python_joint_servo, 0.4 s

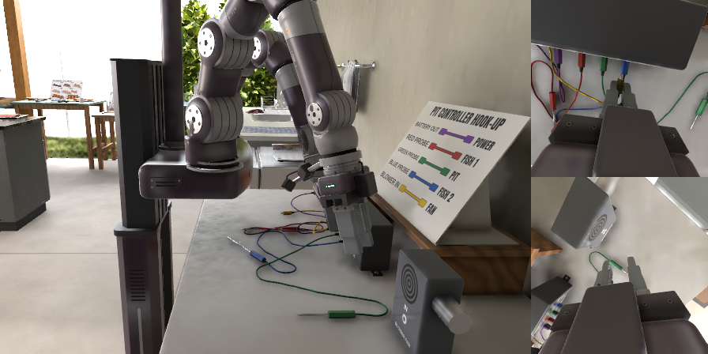R joints 49 15 20 118 12 9 -18, 319 -476 173, 23 -21 -95, -68 -73 0, 30. L joints -58 32 37 74 -27 31 80, 350 -180 88, 27 1 -96, -1 -100 -1, 11. Torso joints 781. Base. Camera 122 -1071 444, 6 96 -26, 100 -6 3
right.servo_j([0.854, 0.255, 0.342, 2.063, 0.214, 0.164, -0.309])
right.gripper.move(0.030)
left.servo_j([-1.016, 0.563, 0.653, 1.293, -0.472, 0.542, 1.402])
left.gripper.move(0.011)
torso.move(0.781)
base.move(0.000, 0.000, 0.000)

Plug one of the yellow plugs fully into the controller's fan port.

right.servo_j([0.855, 0.257, 0.342, 2.061, 0.216, 0.165, -0.311])
left.servo_j([-1.021, 0.611, 0.632, 1.249, -0.459, 0.557, 1.395])
left.gripper.move(0.000)
